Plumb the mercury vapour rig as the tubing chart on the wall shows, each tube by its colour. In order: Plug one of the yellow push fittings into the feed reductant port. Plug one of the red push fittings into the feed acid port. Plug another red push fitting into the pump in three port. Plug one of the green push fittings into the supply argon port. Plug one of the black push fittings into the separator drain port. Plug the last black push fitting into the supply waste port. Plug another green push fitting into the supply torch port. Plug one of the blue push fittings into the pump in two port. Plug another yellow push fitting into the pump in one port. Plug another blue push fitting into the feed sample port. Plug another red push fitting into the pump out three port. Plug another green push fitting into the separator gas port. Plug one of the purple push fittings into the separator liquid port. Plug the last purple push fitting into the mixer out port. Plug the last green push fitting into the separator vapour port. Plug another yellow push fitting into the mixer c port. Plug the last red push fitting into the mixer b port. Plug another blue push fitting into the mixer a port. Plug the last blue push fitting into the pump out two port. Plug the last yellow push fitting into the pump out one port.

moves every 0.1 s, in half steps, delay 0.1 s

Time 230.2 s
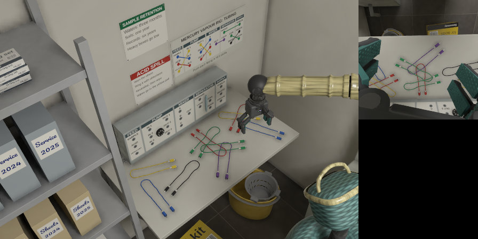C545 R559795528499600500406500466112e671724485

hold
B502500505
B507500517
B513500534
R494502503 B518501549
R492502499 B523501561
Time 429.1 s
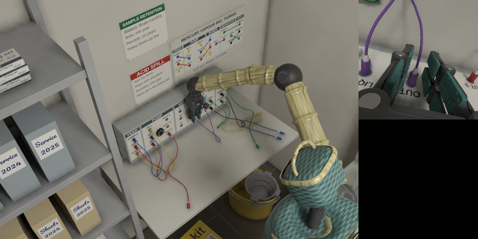C545 R493852606493600507421499439026e593746547

R520460478500496500500e533472491
R539462471500484500500e553472495
R553482473500472498500e564484504
R554502481498464498500
R549510488498460498500
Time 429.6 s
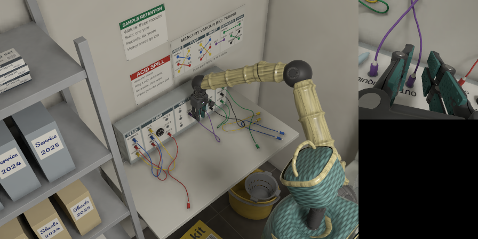C545 R501845601493599507428500430026e604741547

R545510490498462500500
R545510490498462500500
R547512490498462498500
R547514494500460498500
R543512494500462498500e553520517
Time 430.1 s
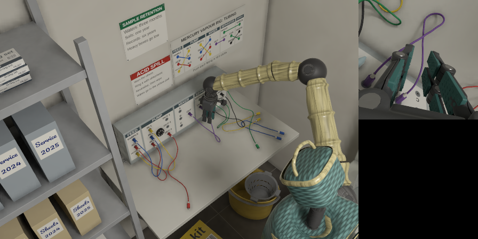C545 R514848598492600503458500409026e619744550

R543510492500462498500
R541510492498462500500
R541512492498462498500
R541512494500462498500
R541512492500462498500
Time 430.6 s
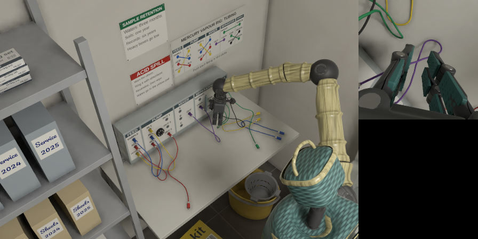C545 R525852596492600500492500400026e633749554

R539510491500462500500
R537510491500462498500e543524510
R537512493500462498500e541526510
R537512491500462498500
R537510491500462498500
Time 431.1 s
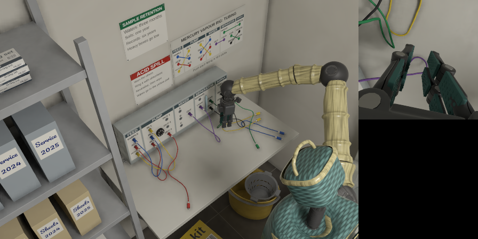C545 R536855594494600498528500404026e645754556

R535510491500462498500
R533512491500462498500
R535512491500462500500
R533512489500462500500e538524503
R533510489500460498500e536526503
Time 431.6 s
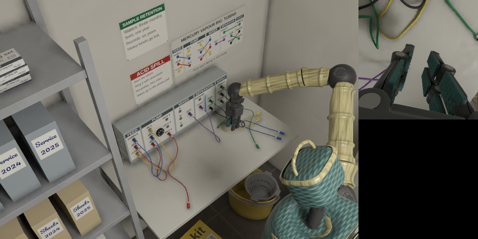C545 R546859592496600497560500420026e654759556

R533510489500462498500
R531512489500462498500
R531512487502462500500
R531512487502462500500
R531510487500462498500
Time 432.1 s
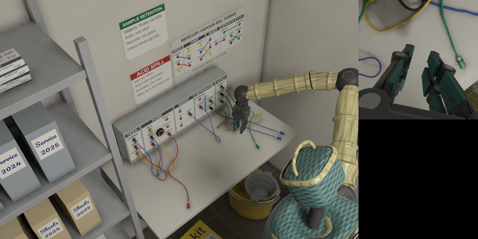C545 R554862589498600496585500447026e664764556

R531512487500462498500
R529512485502462500500e536528499
R532512483502460500500
R531510485500462498500
R529512485500462498500
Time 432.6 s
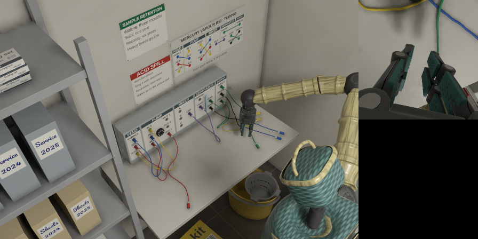C545 R563865585499600497598500481026e674770555

R528510480500462500500
R530510481502462500500
R530512483502464500500
R523514484500468500500e531526495
R517514487500478500500e518522498
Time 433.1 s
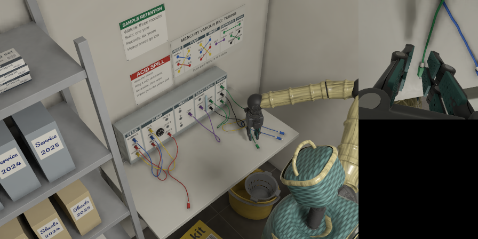C545 R571869581500600498599500516026e682776553

R511516491500486500500e510514499
R505510494e504506500
Re500500500
hold
hold
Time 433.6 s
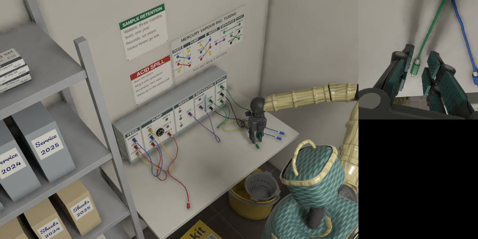C545 R574872579500600498596500527026e686779553

R500516502
R502532502
R502536502
R500528500e495510506
R500514498e498508504
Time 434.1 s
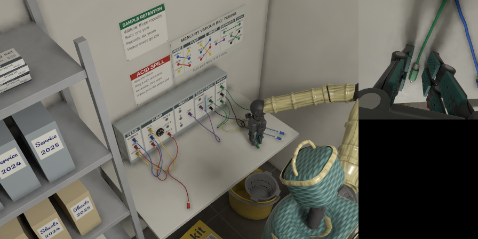C545 R574877579500600498596500527026e684780554

Re502504500
hold
R498500498500498500474
hold
hold
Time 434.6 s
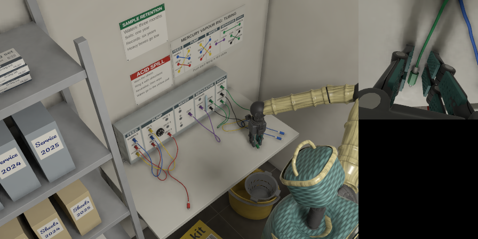C545 R574879579500600498596500527025e684781554

hold
hold
hold
R498472500500502498500
R498444504500506498500
R489428509500518500500e503480492
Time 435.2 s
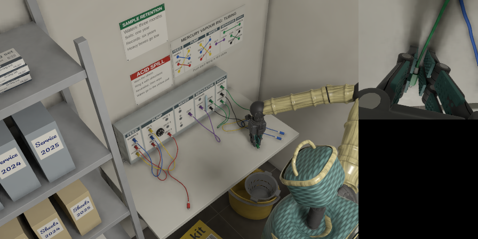C545 R574877579501600498596500527013e684780554

R483430515500530500500e492476495
R478440520500536500500e482470496
R478450522500538500500e478470498
R478454520500538498500e476470500
R478454520500538500500
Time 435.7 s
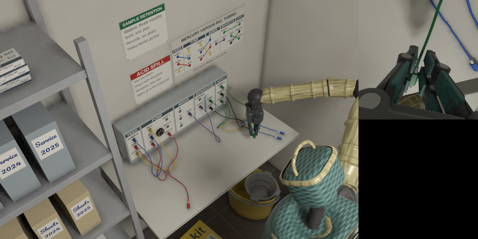C545 R570860584500600498600500501013e682773552

R476460518500540500500
R476464518500540500500
R476468518502538500500
R477472516500538500500
R479478514500540500500e474480502
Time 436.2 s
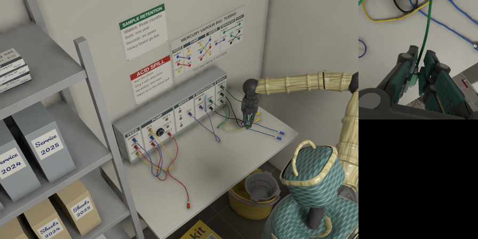C545 R564850589499600498594500465013e675765552

R477482514500540500500e474482502
R477488516500538500500e470480501
R475490514500538500500e470480501
R475494512502540500500e470482501
R475496512502540500500
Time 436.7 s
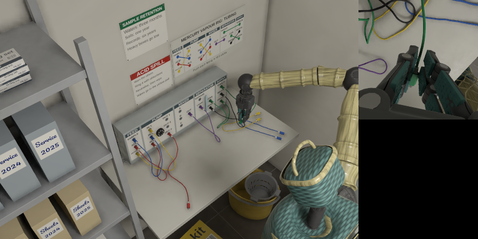C545 R559846593499600498578499437013e668759552

R473496512500538500500
R473496512500538500500
R473498512500540500500
R473498512500540500500
R471496509500540500500e466488501
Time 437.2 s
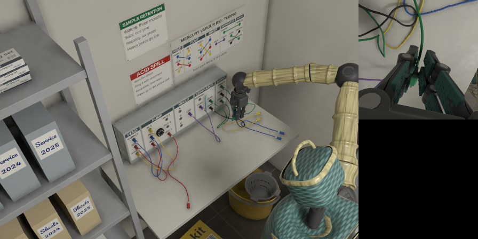C545 R551845597498600499546499411013e658754552

R469498509502538500500
R471496509502538500500
R471496509500540502500
R467494509500540502500
R467496509500538500500e460486498
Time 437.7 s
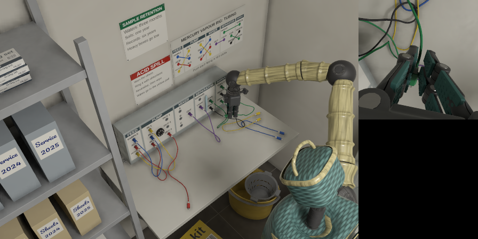C545 R544844600498600499514500401013e648749552

R467494509502538500500e460486498
R467492509502538500500e458486496
R467490509500538500500e456484494
R465488509500540500500e454486494
R463488511500540500500
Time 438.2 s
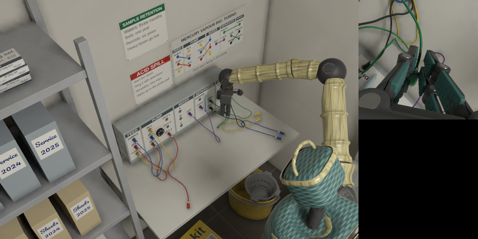C545 R535843603498600500478500402013e637745551

R463486511502540500500
R463484511502538500500
R463482511500538500500
R461482513500540500500
R459484514502538500500e452494494
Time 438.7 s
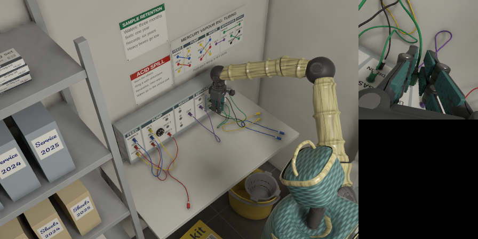C545 R525839606498600501441500419013e624741549

R456490522502534500500
R453498532500528502500
R459506533500516502500
R471508528
R487504515
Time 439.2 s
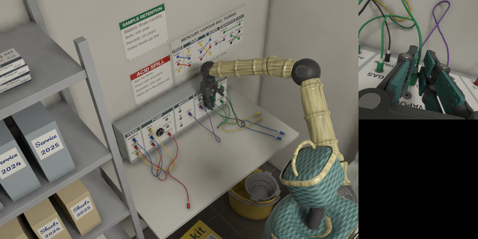C545 R513837613498600502422499438013e610743549

R498500504
hold
hold
hold
hold
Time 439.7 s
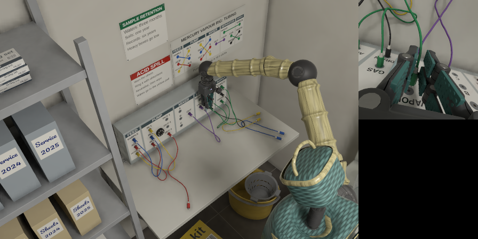C545 R512838615498600502421499438013e608744549

hold
hold
R498500500
R493500505500502500500
R489498513
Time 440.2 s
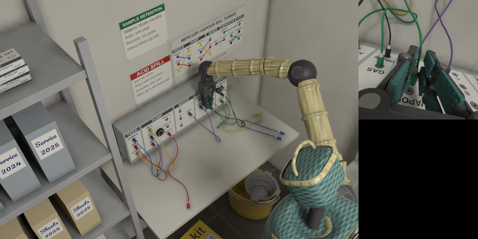C545 R511838616498600502421499438013e608744549

R487498515
R487498515
R487498513502500500500
R487500515
R487500515
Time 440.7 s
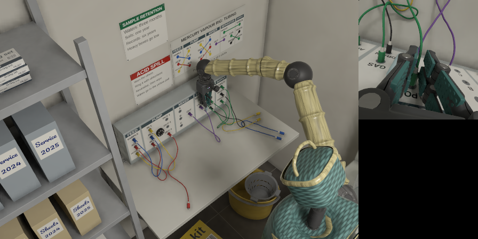C545 R509838618499600501421500439013e604747550

hold
R498500502
R502500498
R502500496
hold
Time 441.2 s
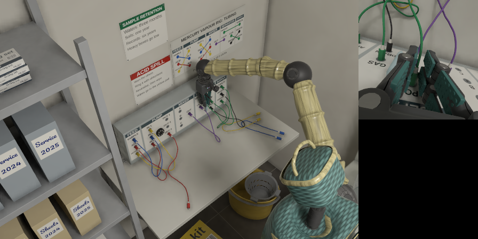C545 R509838619498600502421500439013e603746550

R500498496
hold
R500498496500498500513
hold
hold
hold
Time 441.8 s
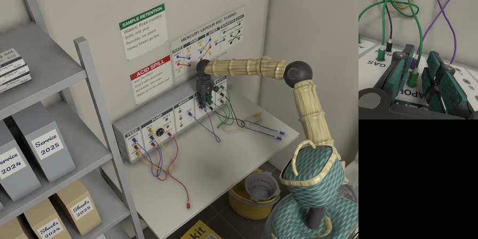C545 R509838619498600503421500438027e604746550

hold
hold
hold
R509478489e516490497
R520460480500504500500e529476489
R538462477500514500500e538468483
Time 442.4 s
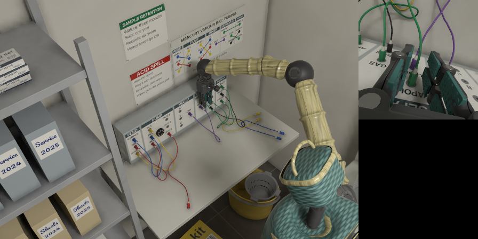C545 R510835618498600503421500439026e605745550

R550478482500528500500e542468484
R551496494500534500500e537474487
R550506502500536498500e529482491
R548510504500538498500
R546510506500538500500
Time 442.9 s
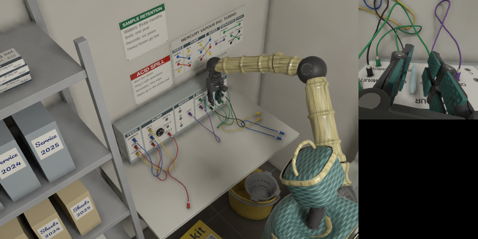C545 R523832615499600504407500463026e615738546

R546512506500536500500
R545514508500536500500
R545516508500538500500
R545518508500538498500
R545516510500536498500e514494495
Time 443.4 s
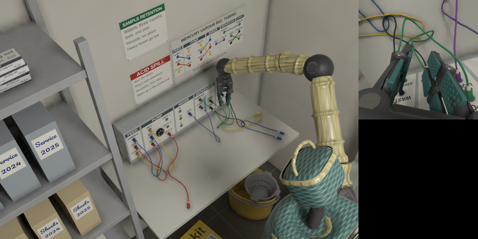C545 R536836617499600504400499497026e621734543

R545520510500536498500e516496497
R547522512500538500500
R547520512500538500500
R547520512500538500500
R545522512500536498500
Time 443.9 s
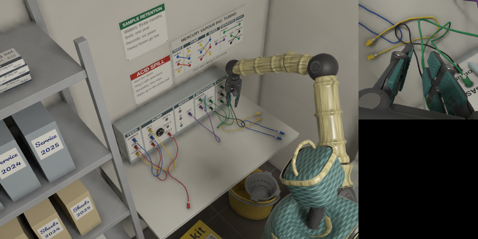C545 R548842620501600504405500531026e624732542

R545526514500536498500
R547528514500538498500e506500501
R547530514502538500500e508504503
R549534516502536500500e504504504
R547538516500536500500e499506506
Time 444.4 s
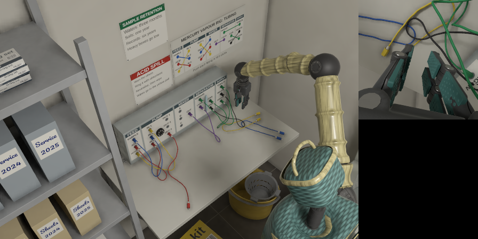C545 R561850624502600503422500562026e626732542

R547542516500536498500e497510508
R549550516500538498500e497514512
R549554516500536500500e495516514
R547554516500534500500e495518516
R541550514502530498500e495520516
